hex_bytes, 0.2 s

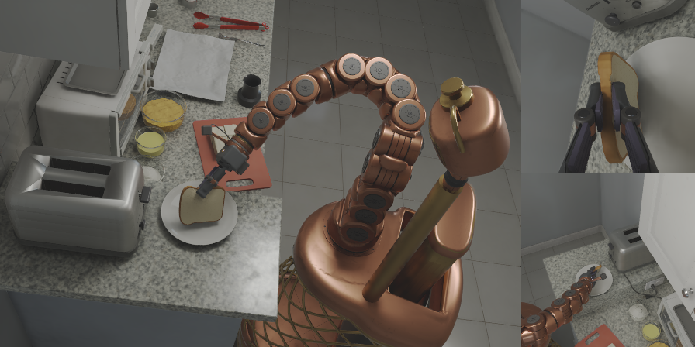R 30 1101 796, -57 45 -69, -20 74 65, 8. Camera 1208, 12 78 61, 99 -16 0

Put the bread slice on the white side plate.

7A69138508897FE870E7F
